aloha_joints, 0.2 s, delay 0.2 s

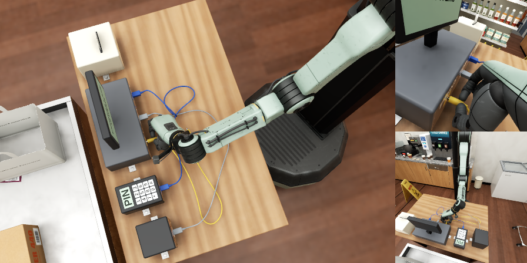R joints 12 22 70 -40 -81 107, 643 -258 39, 31 -11 -94, -33 -94 0, 0, tips 22 43 129, 25 67 131, 8 54 76, -14 52 67. Torso joints 786. Base. Camera 751 93 1423, -17 -19 -97, -76 65 0
[0.211, 0.382, 1.215, -0.694, -1.408, 1.861, 0.00, 0.022, 0.043, 0.129, 0.025, 0.067, 0.131, 0.008, 0.054, 0.076, -0.014, 0.052, 0.067, 0.786, 0.000, 0.000, 0.000]

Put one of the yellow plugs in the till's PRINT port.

[0.208, 0.428, 1.145, -0.697, -1.385, 1.877, 0.00, 0.026, 0.067, 0.114, 0.030, 0.043, 0.114, 0.008, 0.053, 0.077, -0.014, 0.052, 0.067, 0.786, 0.000, 0.000, 0.000]
